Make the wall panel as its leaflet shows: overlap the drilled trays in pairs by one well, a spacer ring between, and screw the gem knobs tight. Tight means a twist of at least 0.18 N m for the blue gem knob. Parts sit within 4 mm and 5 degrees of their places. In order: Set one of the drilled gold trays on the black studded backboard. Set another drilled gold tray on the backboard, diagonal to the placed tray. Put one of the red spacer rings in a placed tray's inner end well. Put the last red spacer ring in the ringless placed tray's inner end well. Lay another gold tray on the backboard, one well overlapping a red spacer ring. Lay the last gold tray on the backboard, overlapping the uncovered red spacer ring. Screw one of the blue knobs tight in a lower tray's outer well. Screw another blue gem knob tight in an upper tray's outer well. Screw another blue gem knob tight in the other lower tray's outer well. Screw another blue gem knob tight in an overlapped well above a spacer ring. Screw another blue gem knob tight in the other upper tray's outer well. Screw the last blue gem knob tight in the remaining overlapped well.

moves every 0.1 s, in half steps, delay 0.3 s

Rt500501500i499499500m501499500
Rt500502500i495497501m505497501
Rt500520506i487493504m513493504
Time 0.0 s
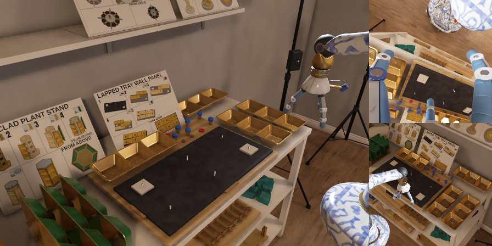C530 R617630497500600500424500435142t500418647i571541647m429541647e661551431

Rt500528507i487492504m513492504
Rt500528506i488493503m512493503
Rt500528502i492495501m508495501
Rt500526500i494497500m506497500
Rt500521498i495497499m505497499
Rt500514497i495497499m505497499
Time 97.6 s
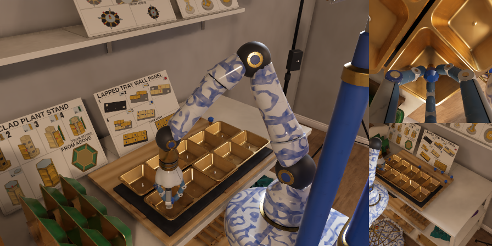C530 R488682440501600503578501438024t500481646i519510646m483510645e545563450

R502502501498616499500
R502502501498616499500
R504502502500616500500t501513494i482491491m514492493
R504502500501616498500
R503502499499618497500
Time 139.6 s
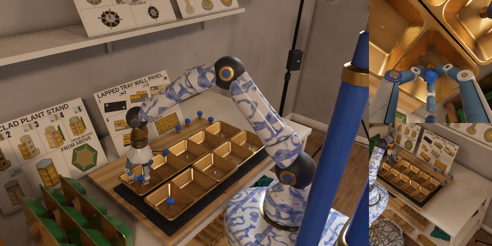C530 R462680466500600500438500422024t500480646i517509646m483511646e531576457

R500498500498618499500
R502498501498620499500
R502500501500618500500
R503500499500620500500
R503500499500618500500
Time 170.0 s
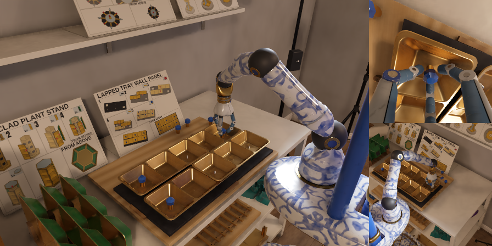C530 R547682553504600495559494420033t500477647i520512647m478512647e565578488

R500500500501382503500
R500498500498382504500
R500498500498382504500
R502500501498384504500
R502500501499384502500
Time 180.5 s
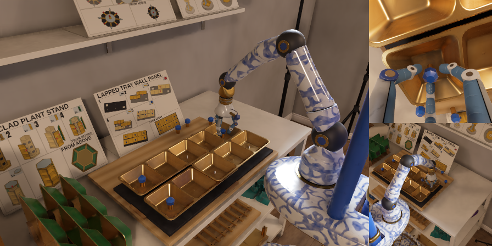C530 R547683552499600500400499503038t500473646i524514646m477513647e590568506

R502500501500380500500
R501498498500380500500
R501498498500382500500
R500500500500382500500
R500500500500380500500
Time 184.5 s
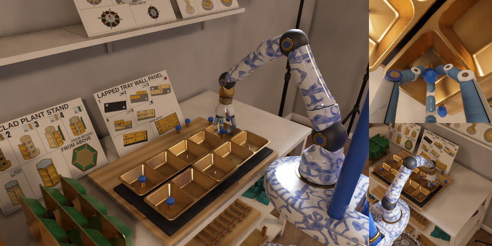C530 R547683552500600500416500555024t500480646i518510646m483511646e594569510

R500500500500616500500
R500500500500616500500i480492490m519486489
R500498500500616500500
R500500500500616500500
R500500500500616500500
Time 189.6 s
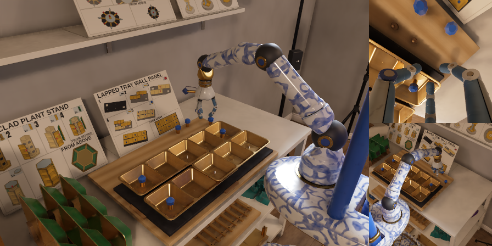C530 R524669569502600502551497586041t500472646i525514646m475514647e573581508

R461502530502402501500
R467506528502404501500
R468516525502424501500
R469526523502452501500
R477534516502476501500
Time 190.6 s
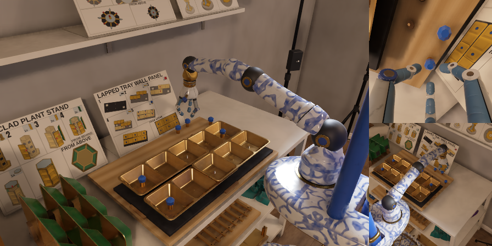C530 R506676583497600503429496570041t500472646i525514646m475514647e567608524

hold
R498514499496498498500
R498534499494498495500
R498544499
R500540500
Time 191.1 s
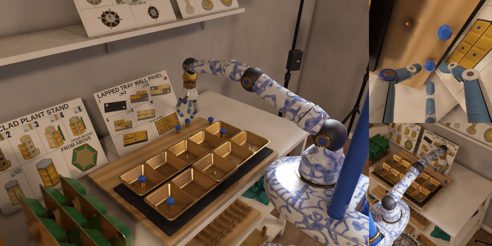C530 R506677583497600503429495570041t500472646i525514646m475514647e567608524

R500524500500500500500
hold
hold
hold
hold
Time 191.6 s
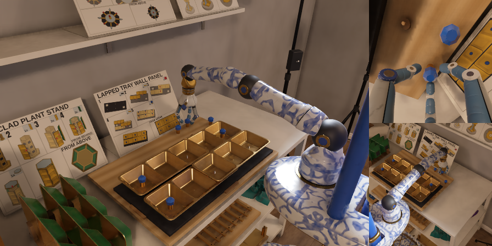C530 R506685583499600500428499570041t500472646i525514646m475514647e565617526

Rt500501500i499500500m502499500
Rt500504500i496498500m505497500
hold
Rt500504500i496498500m505497500
Rt500504500i496498500m505497500
Rt500504500i496498500m505497500
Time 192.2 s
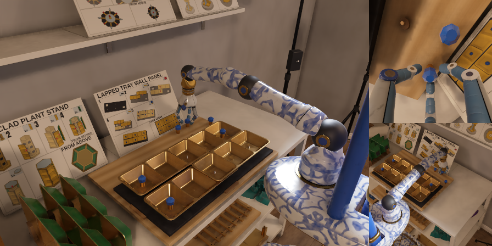C530 R506686583499600500428499570036t500474646i523513646m478512647e565617526

Rt500504500i496498500m502499499
Rt500499500i499499500m500500499
Rt500505498i495497497m508495496
Rt500510496i488493494m515491493
Rt500511495
R504482497m513492494
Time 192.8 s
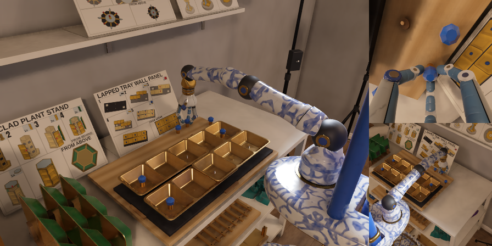C530 R506686583499600500428499570028t500478647i519511647m482511647e565617526

R507460494t500510496
R510438489
R511424485
R514428471500484500500
R516442457500462500500i488493494
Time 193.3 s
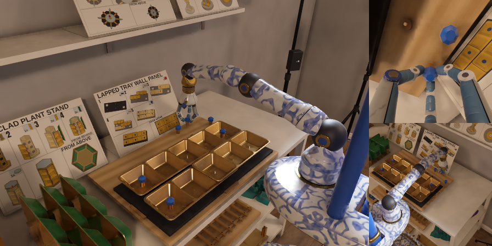C530 R507682582499600501428499570025t500479646i518510646m484510646e565613525

R520464439499434497500
R521480423499408497500t500512495i486492493m515490492
R521492413500396500500t500513494i485491492m516489491
R523496409500392500500t500514494i484491492m517489491
R524498407499392497500
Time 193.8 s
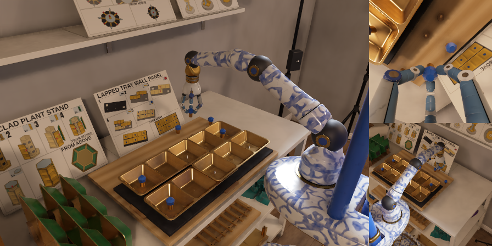C530 R510666573499600501412499548025t500479646i518510646m484510646e571593519

R522498406499392497500
R524498407498392499500
R524500407498392499500
R523500409498392499500
R522498406500392500500
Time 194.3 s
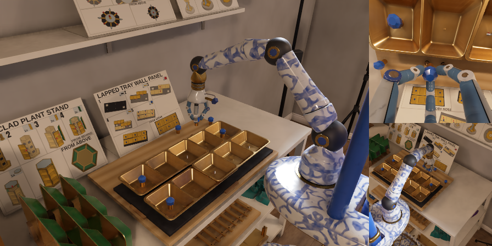C530 R516665549499600500412499453024t500479646i517510646m484509647e582575510

R524498407501392498500
R523498409499392497500
R521500408498392499500
R522500406498392499500
R522498406498392499500
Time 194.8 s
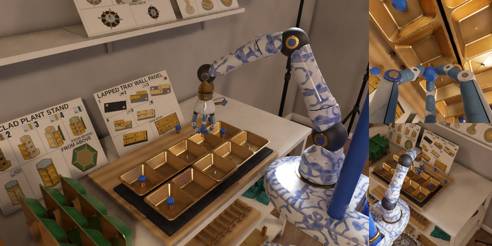C530 R522665524500600500492500400024t500479646i517510646m484509647e591566503

R523498409498392499500
R523502414498392499500
R520504415500394500500
R516512428500414500500e500504509
R514524442498438499500e492514527
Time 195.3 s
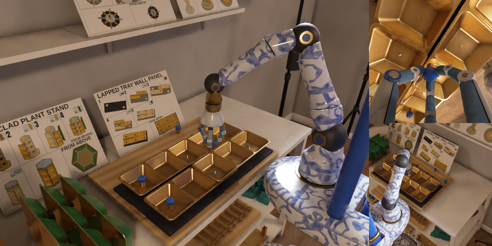C530 R528665499501600500580500440024t500479646i517510646m484509647e597561497

R508532468498466499500i485490492m517489490e484518530
R503536488498488499500
R502526496t500513494i487491493m515490491
Rt500511495i490493495m512491493
R500500500t500510496m511492494
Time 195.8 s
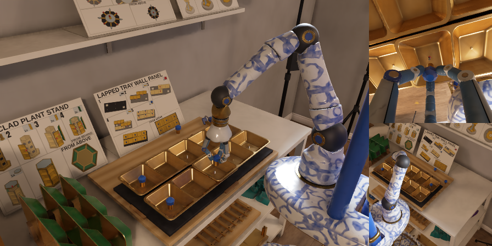C530 R532670483501600501600499504024t500479646i517510646m484509647e596562500

hold
hold
hold
R499500502
R498504504
R496508503
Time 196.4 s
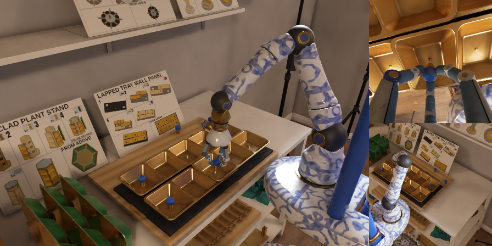C530 R532673482501600500600499505025t500478646i517510646m483509647e594564502

R496510503
R496510503
R499510502
R499510502
R499512502
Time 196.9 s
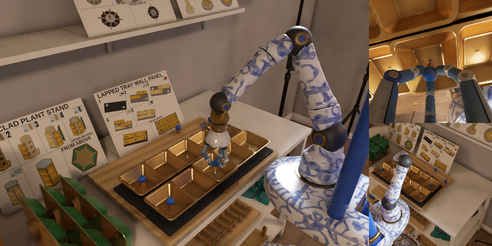C530 R531675483501600500600499505025t500478646i517510646m483509647e593565502

R499512502
R499510502
R500508500
R500508500
R500506500
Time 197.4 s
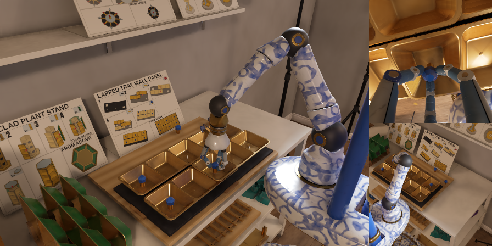C530 R531678483501600500600499505025t500478646i517510646m483509647e591566504

Rt500511495i490492495m512491494
Rt500513494i488491493m514490492
Rt500514493i486490492m516489491
Rt500515493
R500502500500512500500
R500502500500540500500t500514494
R500502500500570500500
R500502500500594500500
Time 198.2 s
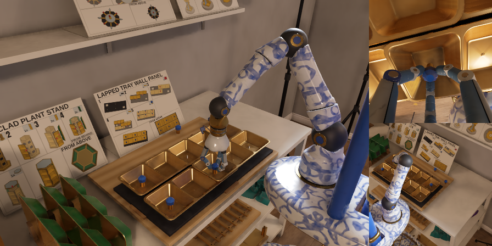C530 R531680483501600500600499505024t500479646i517510646m484509646e590567504

R500502500500610500500
R500502500500616500500
R500502500498618499500
R500502500498618499500
R500502500501616498500
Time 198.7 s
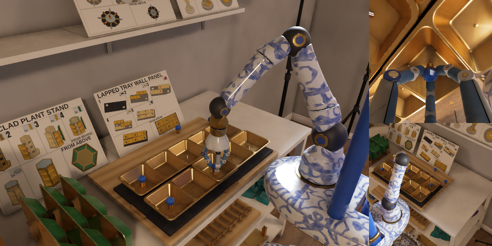C530 R531680483500600500587500451024t500479646i518509646m484509646e590564497

R502502501501616498500
R502502501498618499500
R502504501498616499500
R502504501498616499500
R502502501500616500500
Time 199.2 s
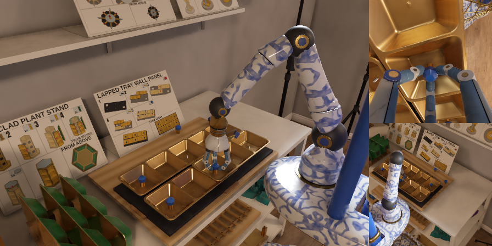C530 R530680483500600500489500401024t500479646i517509645m484509646e589561489

R502502501500616500500
R502504501498616499500
R502504501498616499500
R503502499498618499500
R503502499498618499500
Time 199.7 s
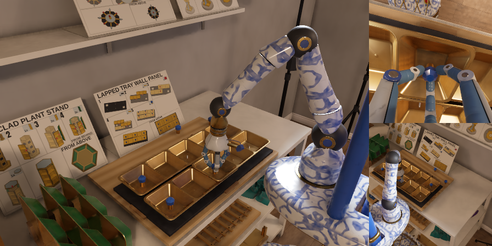C530 R530680483499600500408499461024t500479646i517510645m484509646e589560482

R503504499500616500500m516487491
R501504498500616500500
R501502498500618500500
R501502498498618499500
R501504498498616499500
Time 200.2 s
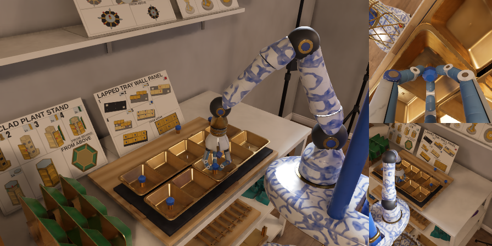C530 R530680484499600500421499562024t500479646i518510646m484509646e588559476

R501504498500616500500
R501502498500616500500
R500504500500616500500
R500504500500616500500
R498502499500618500500
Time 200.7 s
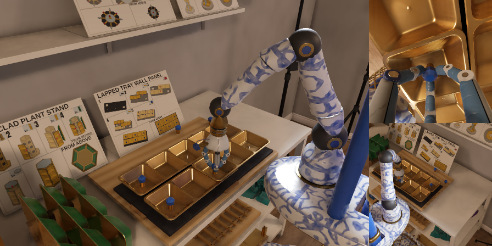C530 R531680484500600501516499599024t500479646i518510645m484509646e587560471

R498504499500618500500
R500504500500616500500
R500504500500616500500
R499504502501608498500e485512447
R501506503501590498500e475526407
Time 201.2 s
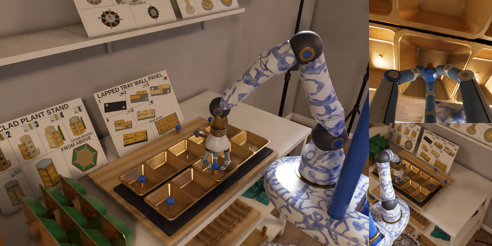C530 R531680483501600500594499533024t500479646i517510645m483509647e586560466

R499504502502564501500i486492493e475532402
R499502502502532501500
hold
hold
R500500500500500500500
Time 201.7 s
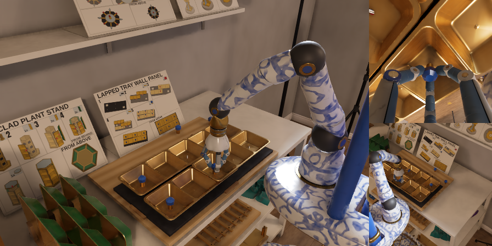C530 R531680483501600499589499454024t500478646i517509645m483508647e582564450

hold
hold
hold
R500500500
Rt500515493i487490493m517489490
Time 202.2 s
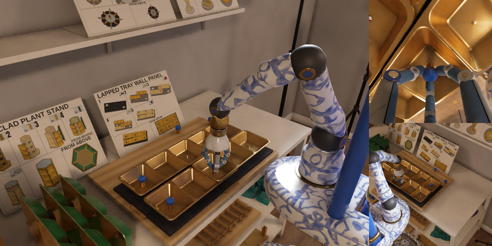C530 R531680483500600500584499447024t500479646i517510645m483509647e582565448

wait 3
R499502502500498500500t500508497i493495497m508494496
R500504504500494500500t500501500i499500500m501500500e494506493
R500504504501494498500t500499500i501500500m499500500
R499504502501490498500t500498500i502500500m499500500
R499504502500468500500t500498500i503500500m499501500
R499502502500440500500t500497500i503501500m499501500
R499500502500412500500i503501500m498502499
R500498500500392500500t500499500
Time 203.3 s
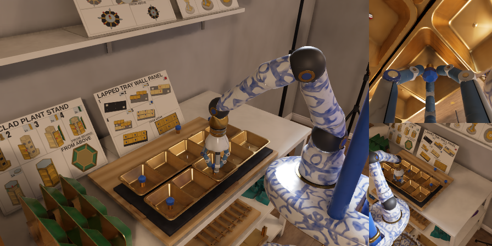C530 R531680483501600500586499450027t500477646i518511646m481510647e581566447

R502498501499384502500
R500498500499382502500m498501500
R500500500500384500500t500499500i501501500m497502500
R500500500500382500500
R500500500499382502500m499501500
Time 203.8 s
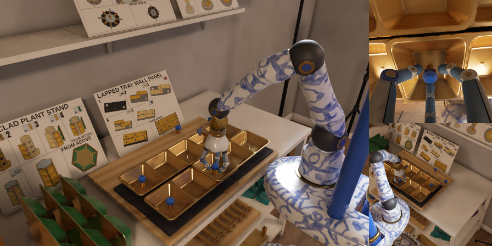C530 R531680483501600500595499531034t500474646i522512646m479512646e583563454

R500498500499382502500t500499500
R502498501500382500500i501501500
R500500500500382500500
R500500500500382500500
R500500500500382500500
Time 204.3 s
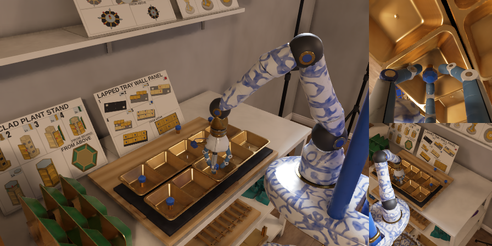C530 R530680483500600500517500598037t500473646i523513646m476513646e585560462

R502500501500382500500
R500500500500382500500
R500500500500382500500
R500498500500382500500e501500516
R500498500500382500500
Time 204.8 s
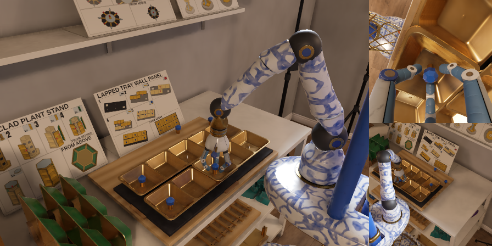C530 R530680483499600500420499561038t500473646i523514646m476513646e586560469

R500500500500382500500
R499500502500382500500
R499500502500380500500
R500500500500382500500
R500500500500382500500
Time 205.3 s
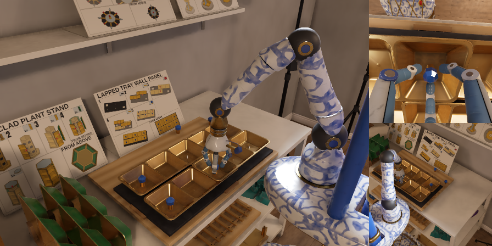C530 R530680483500600499410499457038t500473646i523514646m476513646e587560474

R500500500502382501500
R500500500502382501500
R500500500500382500500e502502514
R500498500500382500500
R501498498500382500500
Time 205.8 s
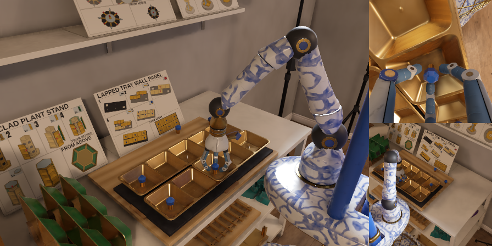C530 R530680484500600500497500400038t500473646i523514646m476513646e587560480

R502500501500382500500
R502500501500382500500
R502500501500386500500e506510547
R503502499500400500500e506518571
R500500500499424502500e509530593
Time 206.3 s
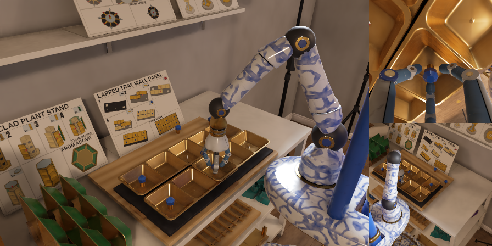C530 R530680483501600500587499451038t500473646i523514646m476513646e588561486

R497498501499458502500e507526570
hold
hold
hold
Rt500502500i499499500m502499500
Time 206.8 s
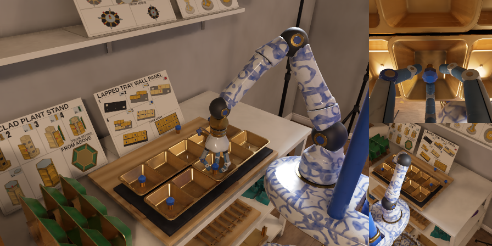C530 R531680484500600501596499527039t500473646i523514646m476513646e590566503

R501500498500504500500t500504500i497498500m504498500e500504509
R501500498500506500500t500504500
R501500498498506499500t500504500i497498500m504498500
R501500498500506500500t500504500i497498500m504498500
R500500500500512500500t500504500i497498500m504498500
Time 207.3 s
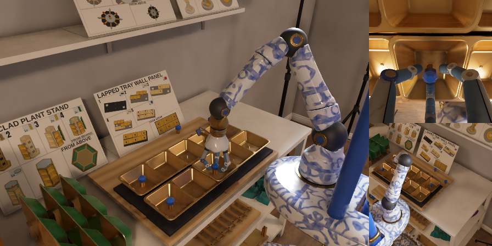C530 R530680483500600501596500527035t500475646i523513646m478513646e590566504

R500498500500534500500t500499500i497498500m504498500
R500500500500560500500t500501500i499500500m501499500
R500500500500588500500t500508497i492496497m508495496
R500500500500608500500t500514494i485492492m514490491
R500500500500618500500t500517492i480490489m519487488
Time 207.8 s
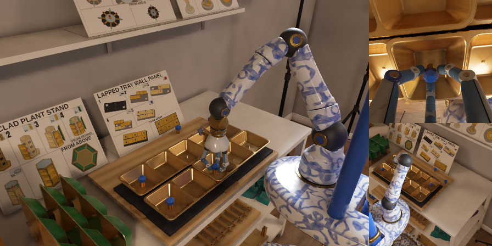C530 R530680483500600501599500513028t500478647i520511647m482511647e590566503

R500498500500618500500
R502498501498618499500
R502498501498618499500i482490490
R502498501501618498500m518487489
R503498499501618498500
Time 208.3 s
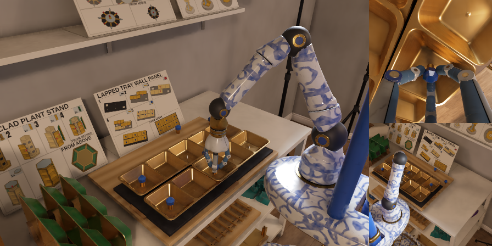C530 R530681483500600500567500426024t500480646i518510646m484510646e589563494

R503498499500618500500
R503498499498618499500
R503498499498618499500
R503498499498620499500
R503498499500620500500
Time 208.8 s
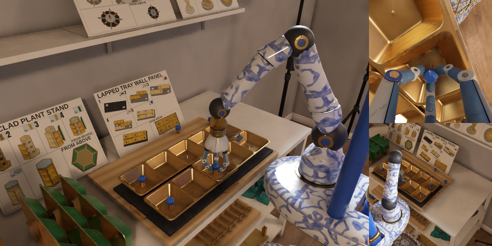C530 R530681483500600500464500407024t500480646i517510646m483510646e588561486

R503498499500618500500
R503498499498618499500
R502498496498620499500
R502498496500618500500i484489491m518486489
R502498496500618500500
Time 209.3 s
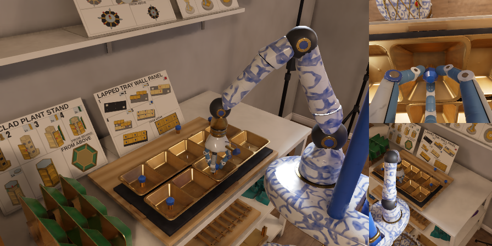C530 R530681483499600500401499489024t500480646i517510646m483510646e588560480

R501498498498620499500
R501498498498620499500
R502498496500618500500
R502498496500618500500
R501498498500618500500
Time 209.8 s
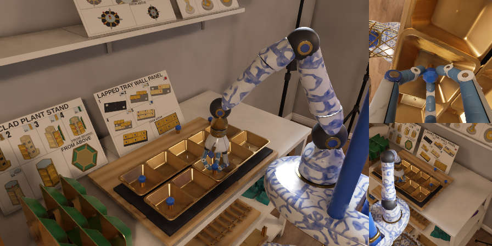C530 R530681483500600500445500584024t500480646i517510646m483510646e587559474

R499498497500618500500
R499498497500620500500
R501498498500618500500i483489490m517485488
R501498498500618500500
R500498500500618500500
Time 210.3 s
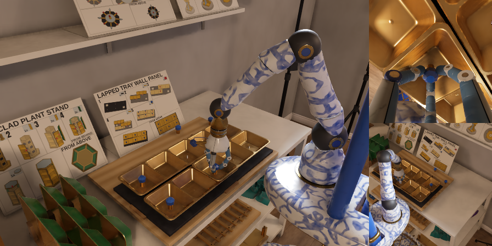C530 R531681483500600500550500587024t500480646i518510646m483510646e586560468

R500498500500618500500
R500500500501616498500e489514444
R502500501501600498500e479528408
R500500500500576500500e475540389
R500498500500542500500e482532421
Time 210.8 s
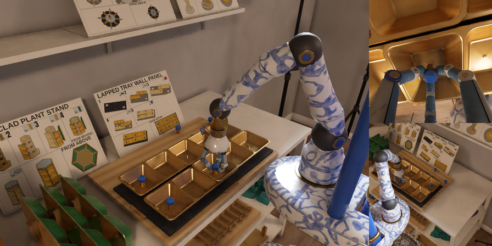C530 R531681483500600500600500495024t500480646i518510646m483510646e584561462

R500498500502514501500
hold
hold
hold
hold
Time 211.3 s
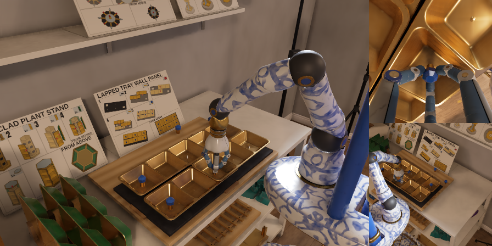C530 R530681483500600500581500441024t500479646i517510646m483509646e580567443

hold
R501496503
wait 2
R501496503500498500500t500509496i492494496m509493495
R501496503500496500500t500499500i500499500m501500500e497506492
R499496502500496500500i501500500m499500500
R499498502500490500500t500498500i502500500m499500500
R499500502500466500500i502500499m499500499
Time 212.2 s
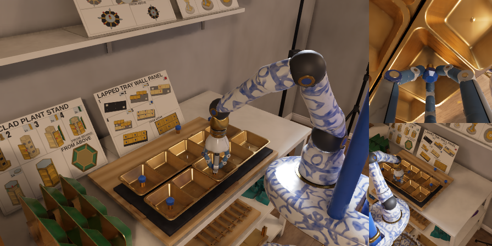C530 R530681483500600500581500442024t500479646i517510646m483509646e580567443

R499500502500440500500t500497500i502501500m499501499
R502498501500412500500t500497500i503502500m498502499
R502498501500392500500i502501500
R500498500500382500500m498502500
R500500500500382500500t500499500i501501500
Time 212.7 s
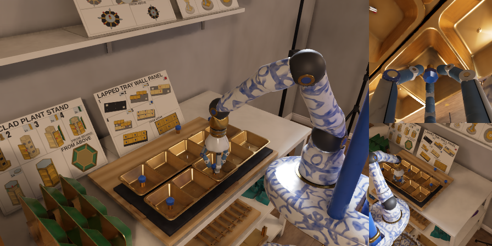C530 R530680483500600500593500464030t500476646i520511646m479510646e581566445

R500500500500382500500i502501501
R500498500500380500500m499501501
R500498500500380500500
R500500500500382500500
R500500500500382500500
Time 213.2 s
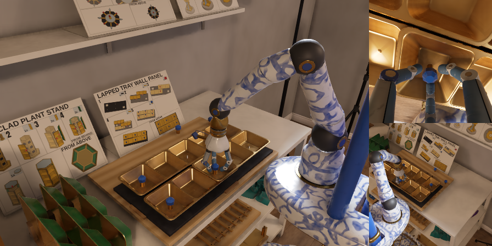C530 R530680483500600500577500563036t500473646i522513646m477513646e583562455

R500500500500382500500
R502498501500382500500
R500498500500382500500e504496520
R500500500500382500500
R500500500500380500500
